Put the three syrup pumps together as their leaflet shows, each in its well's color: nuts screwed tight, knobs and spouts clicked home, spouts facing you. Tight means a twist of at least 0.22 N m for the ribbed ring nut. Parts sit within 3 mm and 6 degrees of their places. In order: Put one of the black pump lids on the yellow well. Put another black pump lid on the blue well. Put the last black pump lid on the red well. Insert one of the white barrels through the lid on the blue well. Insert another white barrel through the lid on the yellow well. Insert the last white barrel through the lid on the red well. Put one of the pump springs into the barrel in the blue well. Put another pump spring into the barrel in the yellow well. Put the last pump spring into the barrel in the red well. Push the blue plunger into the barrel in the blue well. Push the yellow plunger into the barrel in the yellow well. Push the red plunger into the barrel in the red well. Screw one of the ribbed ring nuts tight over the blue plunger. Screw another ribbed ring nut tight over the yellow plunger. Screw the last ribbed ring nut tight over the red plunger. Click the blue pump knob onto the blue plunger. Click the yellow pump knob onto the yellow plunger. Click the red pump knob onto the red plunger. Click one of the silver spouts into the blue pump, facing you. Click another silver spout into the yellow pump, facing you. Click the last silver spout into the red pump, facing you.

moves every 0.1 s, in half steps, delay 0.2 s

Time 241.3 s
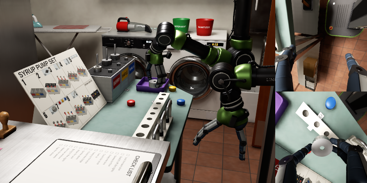C520 R512600566501600500556499417043t500471644i512530646m488531646e604575560 L560621455475597506593525475126t500575645i512426647m488426647e638545431

R384424558500488500500
R384426558502488500500
R384426558502486500500
R384428558502486502500
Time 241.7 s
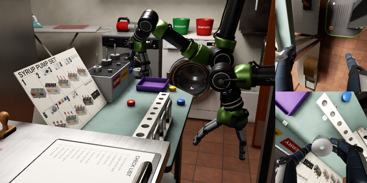C520 R493589575501600499562499421043t500471644i512530646m488531646e583574559 L560621455475597506593525475126t500575645i512426647m488426647e638545431

R382428558500484502500
R381428560500482502500
R381430560500480502500
R381432560502476502500
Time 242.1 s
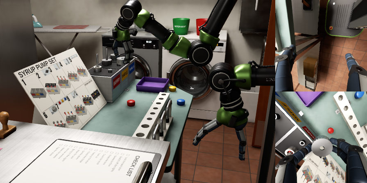C520 R475578584501600500568499427043t500471644i512530646m488531646e562568563 L560621455475597506593525475126t500575645i512426647m488426647e638545431

R383438560502470502500
R392454556502466502500
R408474550500462502500
R437500535500468502500
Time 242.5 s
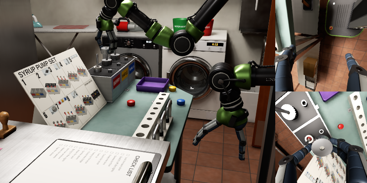C520 R456568593501600500577499436043t500471644i512530646m488531646e544558568 L560621455476597506593525475126t500575645i512426647m488426647e638545431

R461520523500474502500
R484522511t500519495m500483496
hold
hold
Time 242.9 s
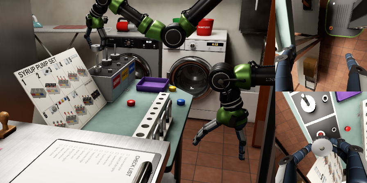C520 R445568598501600500587499450043t500471644i512530646m488531646e536551573 L560621455476597506593525475126t500575645i512426647m488426647e638545431

R502502498
hold
Ri500483496
hold
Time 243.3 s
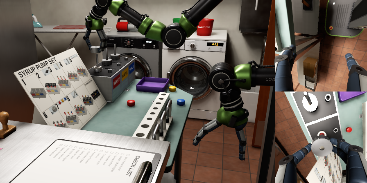C520 R445570599500600500588500452043t500470644i512530646m488531646e536551573 L560621455475597506593525475126t500575645i512426647m488426647e638545431

hold
R504496499t500519495m500484496
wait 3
R508510499
R510524500
